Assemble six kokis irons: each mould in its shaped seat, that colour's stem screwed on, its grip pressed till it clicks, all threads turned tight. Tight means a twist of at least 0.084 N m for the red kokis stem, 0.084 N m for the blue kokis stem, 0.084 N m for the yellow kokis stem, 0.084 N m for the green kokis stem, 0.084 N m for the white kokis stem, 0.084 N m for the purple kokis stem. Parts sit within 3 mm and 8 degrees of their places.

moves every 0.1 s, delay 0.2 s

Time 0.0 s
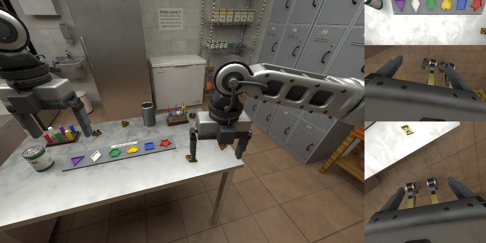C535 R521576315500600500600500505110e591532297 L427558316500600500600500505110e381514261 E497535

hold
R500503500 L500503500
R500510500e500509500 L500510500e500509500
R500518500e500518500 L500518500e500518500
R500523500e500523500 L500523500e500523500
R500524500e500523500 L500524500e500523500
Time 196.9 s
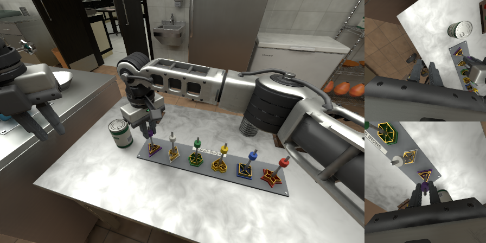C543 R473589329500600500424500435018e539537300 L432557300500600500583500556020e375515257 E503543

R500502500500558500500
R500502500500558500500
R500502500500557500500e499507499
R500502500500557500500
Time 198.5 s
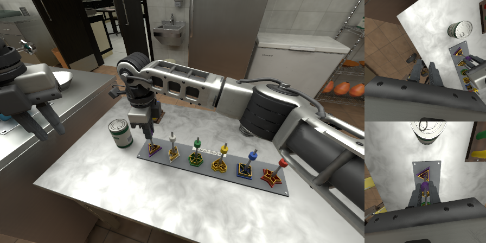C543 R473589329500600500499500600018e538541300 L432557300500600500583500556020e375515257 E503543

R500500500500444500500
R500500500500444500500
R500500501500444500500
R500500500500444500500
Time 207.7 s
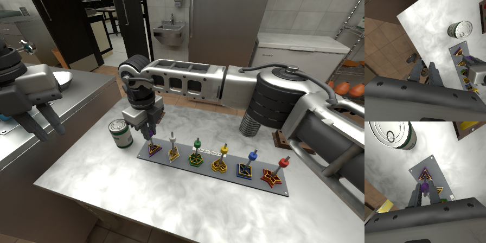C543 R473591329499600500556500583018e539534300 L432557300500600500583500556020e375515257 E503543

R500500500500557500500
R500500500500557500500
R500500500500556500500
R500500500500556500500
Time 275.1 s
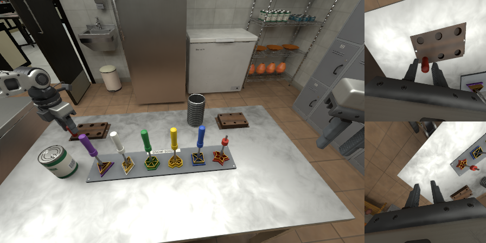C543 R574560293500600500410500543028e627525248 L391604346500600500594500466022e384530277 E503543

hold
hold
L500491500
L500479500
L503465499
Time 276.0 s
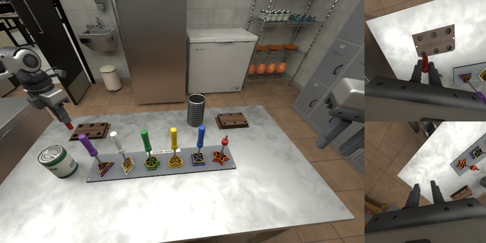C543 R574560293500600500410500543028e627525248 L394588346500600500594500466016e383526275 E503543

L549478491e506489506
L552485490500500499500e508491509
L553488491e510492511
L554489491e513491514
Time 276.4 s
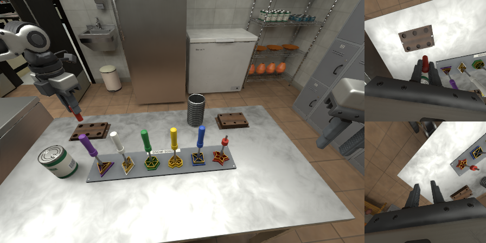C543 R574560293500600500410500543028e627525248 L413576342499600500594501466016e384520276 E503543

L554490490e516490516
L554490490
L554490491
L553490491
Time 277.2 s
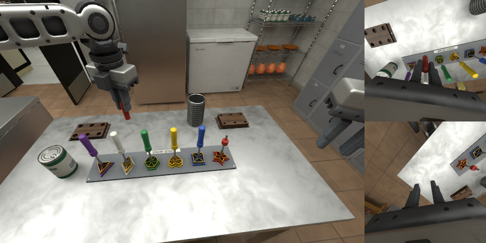C543 R574560293500600500410500543028e627525248 L459567334500600500594500466016e400512290 E503543

L554490491
L554490490
L553490490e543490512
L553489491e545490509
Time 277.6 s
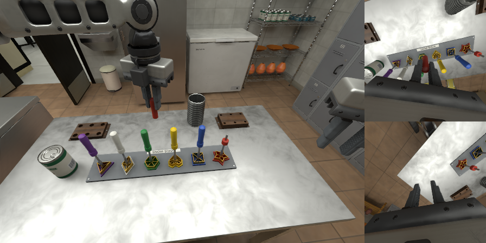C543 R574560293500600500410500543028e627525248 L482562330500600500594500466016e415507297 E503543

L553489491e547491506
L553490491
L553491490
L553496490
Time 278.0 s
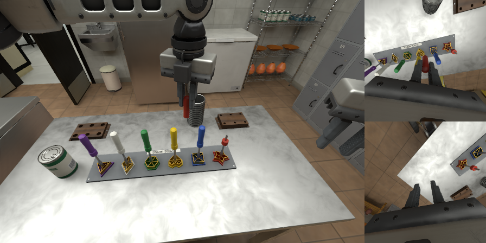C543 R574560293500600500410500543028e627525248 L505558326500600500594500466016e435503301 E503543

L551504491
L541514493e539507496
L528522496
L514522498
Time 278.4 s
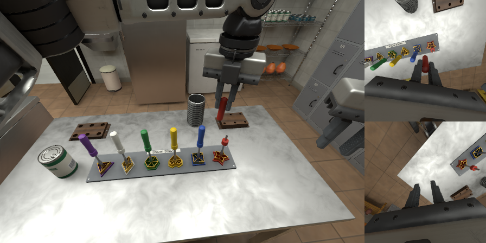C543 R574560293500600500410500543028e627525248 L527557322500600500594500466016e456504301 E503543

L506517499
L501509500
hold
hold
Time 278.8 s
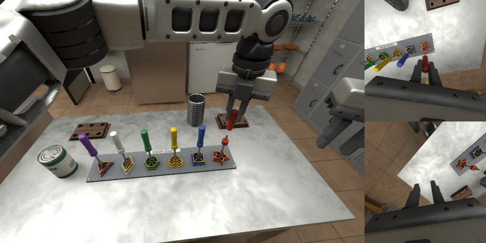C543 R574560293500600500410500543028e627525248 L533565322500600500594500466016e464508301 E503543

hold
L500507500
L500515500
L500518500
L500516500
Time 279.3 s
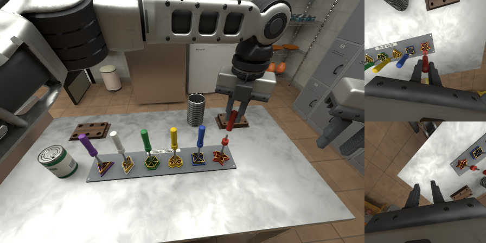C543 R574560293500600500410500543028e627525248 L533567322500600500594500466016e463509301 E503543

L500515500
L500513500
L500510500
L500508500
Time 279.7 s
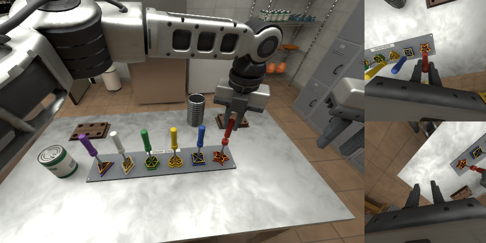C543 R574560293500600500410500543028e627525248 L533574322500600500594500466016e463512302 E503543

L500506500e501500500
L500504500e501497499
Le501500500
hold
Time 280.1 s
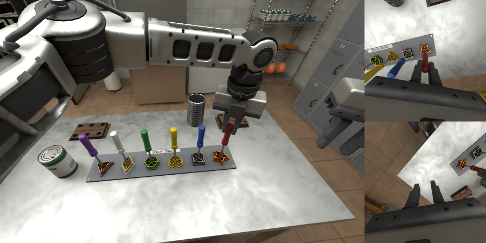C543 R574560293500600500410500543028e627525248 L533577322500600500594500466016e464514303 E503543

hold
L500507500
L500511500
L500516500
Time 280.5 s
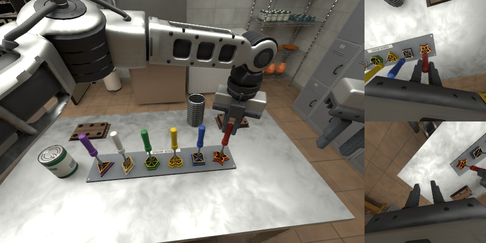C543 R574560293500600500410500543028e627525248 L533577322500600500594500466016e464514303 E503543

L500520500
L500523501
L500526501
L500527500
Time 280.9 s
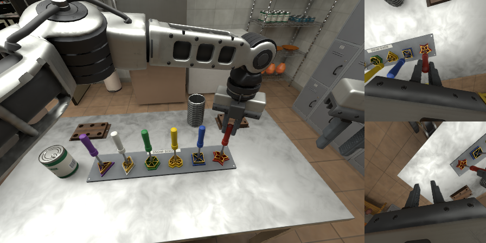C542 R574560294500600501410500543028e627525249 L533578322501600500594500466016e464515303 E503543

L500526500
L500521500
L500516500
L500512500
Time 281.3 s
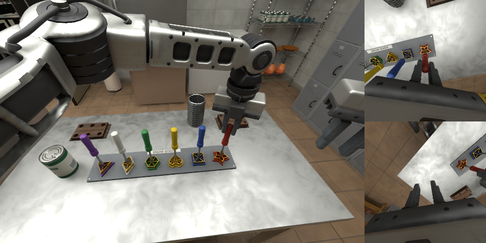C542 R574560294500600501410500543028e627526249 L533578323501600501594500466016e464515304 E503543

L500508500
hold
hold
hold
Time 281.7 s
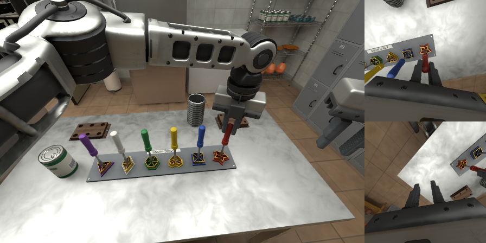C543 R574560294500600500410500543028e627525248 L533578322501600501594500466016e463514303 E503543

hold
L500504499
L500501499
L500499500
L500497500
hold
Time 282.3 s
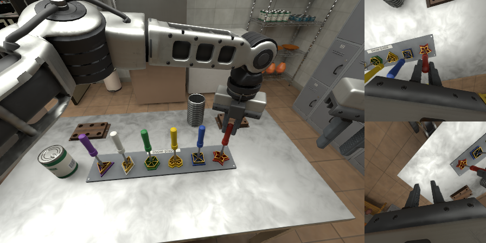C543 R574560293500600500410500543028e627525248 L533578322501600501594500466016e463514303 E503543

hold
hold
L499501499
L499502499
hold
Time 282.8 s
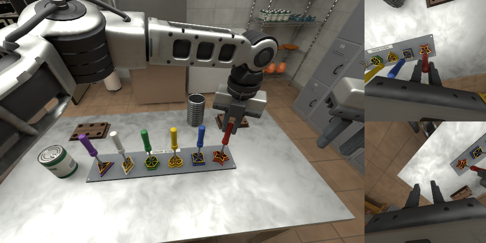C543 R574560293500600500410500543028e627525248 L533577322500600501594500466016e463514303 E503543

L500502499499500501514
L500501499e502496498
Le502498499
hold
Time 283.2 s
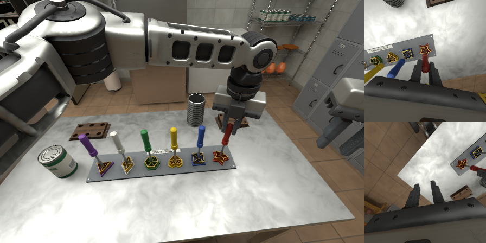C543 R574560293500600500410500543028e627525248 L533578322500600501594500466030e463514303 E503543

L500500500
L500492500
L500482500
L499471500
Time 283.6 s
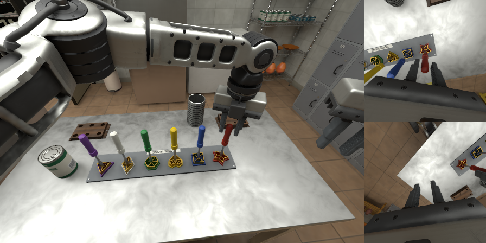C543 R574560293500600500410500543028e627525248 L533578322500600500594500466030e464514303 E503543

L497463497
L490460489e488475495
L483463480
L475475472
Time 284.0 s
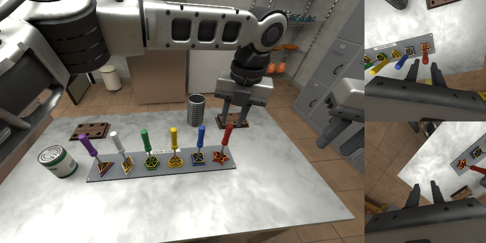C543 R574560293500600500410500543028e627525248 L532566321500600500594500466030e463509301 E503543

L470488467
L467496465
L468500465e466490496
L473504470e473492496
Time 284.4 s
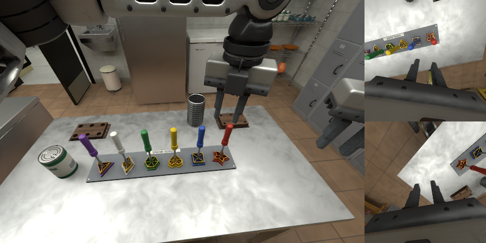C543 R574560293500600500410500543028e627525248 L522555310500600501594500466030e451500300 E503543

L479507476
L486509485
L493510492
L498507497
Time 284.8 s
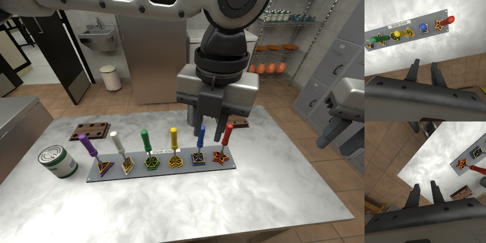C543 R574560294500600500410500543028e627525248 L511556297500600501594500466030e439497299 E503543

hold
L500501500
hold
hold
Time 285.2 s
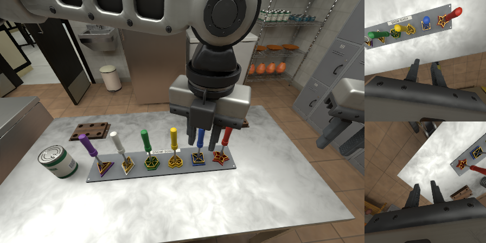C543 R574560293500600500410500543028e627525248 L509559295500600500594500466030e437498299 E503543

hold
hold
hold
hold
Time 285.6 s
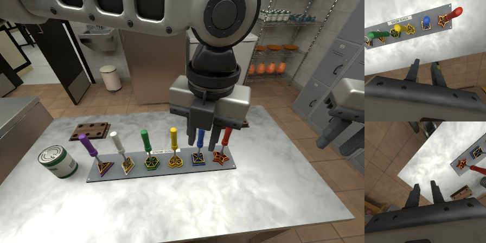C543 R574560293500600500410500543028e627525248 L509559295500600500594500466030e437498299 E503543

hold
hold
hold
hold
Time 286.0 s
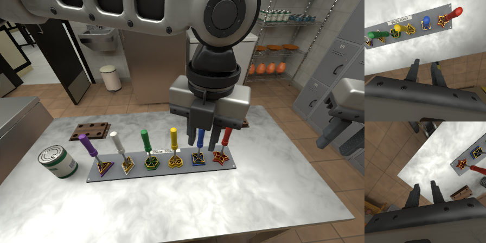C543 R574560293500600500410500543028e627525248 L509559295500600500594500466030e437498299 E503543

done
